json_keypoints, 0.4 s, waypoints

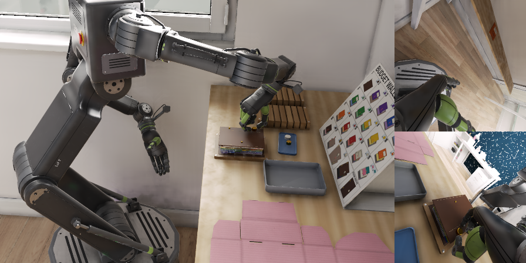R 415 -276 824, 0 1 -100, -100 -9 0, 12, tips 17 28 107, 17 66 108, 6 43 74, -10 40 65, -21 39 59. L 176 -23 607, -40 -91 -8, -52 16 84, 96, tips 15 12 123, 21 -106 124, 4 -106 125, -13 -107 122, -28 -104 102. Base. Camera -338 -1427 1616, 37 78 -51, 91 -41 3
{"right": {"points": [414.4, -276.9, 943.8, 430.6, -274.1, 823.8, 398.9, -276.9, 823.7], "thumb": [17.2, 27.9, 106.8], "index": [17.4, 66.1, 108.1], "middle": [6.2, 43.5, 73.8], "ring": [-9.9, 40.3, 65.2], "little": [-21.3, 39.3, 58.9]}, "left": {"points": [223.4, 86.4, 616.3, 145.5, -14.3, 655.7, 205.9, -32.3, 558.3], "thumb": [15.0, 12.0, 123.1], "index": [21.1, -105.7, 124.2], "middle": [4.0, -106.2, 125.3], "ring": [-12.6, -106.9, 121.5], "little": [-28.2, -104.4, 102.2]}, "base": [0.0, 0.0, 0.000]}

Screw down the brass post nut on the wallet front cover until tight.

{"right": {"points": [413.1, -277.7, 944.1, 422.9, -263.8, 824.2, 404.4, -290.7, 824.0], "thumb": [16.9, 28.5, 107.3], "index": [17.0, 66.4, 107.9], "middle": [6.2, 43.8, 74.3], "ring": [-9.9, 40.2, 65.9], "little": [-21.2, 39.4, 59.5]}, "left": {"points": [223.1, 86.2, 616.5, 145.1, -14.5, 655.8, 205.6, -32.5, 558.5]}, "base": [0.2, 0.1, 0.000]}
